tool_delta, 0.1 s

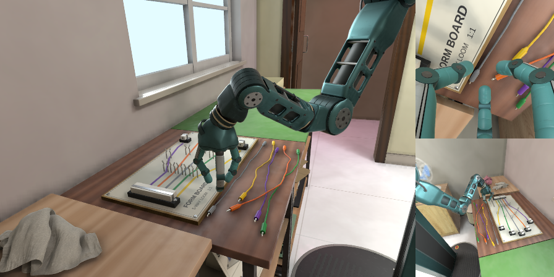R 5 334 561, -4 100 0, 89 3 -46, 36, tips 0 -26 153, 23 13 152, -23 13 152. Base. Camera 400, -2 37 93, 100 7 0

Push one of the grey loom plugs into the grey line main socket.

R470506514496501487501t500500500i500500500m500500500 B500500500
